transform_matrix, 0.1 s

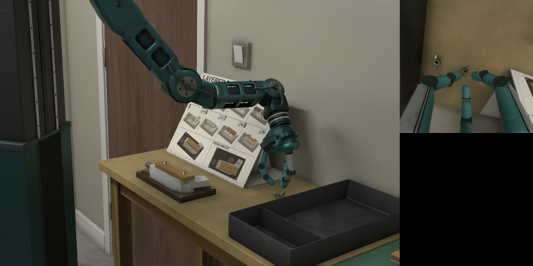R 498 239 52, 0 0 -100, -65 76 0, 25, tips 0 -21 153, 18 10 153, -18 10 153. Base. Camera 699 -1247 607, -27 92 -27, 96 28 1
matrix: -0.760 -0.650 0.000 0.498 -0.650 0.760 0.001 0.239 -0.001 0.001 -1.000 0.052; gripper: 0.025; thumb: 0.000 -0.021 0.153; index: 0.018 0.010 0.153; middle: -0.018 0.010 0.153
base: 0.000 0.000 0.000

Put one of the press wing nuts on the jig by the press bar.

matrix: -0.766 -0.643 -0.001 0.498 -0.643 0.766 0.001 0.237 0.000 0.001 -1.000 0.031; middle: -0.018 0.011 0.153
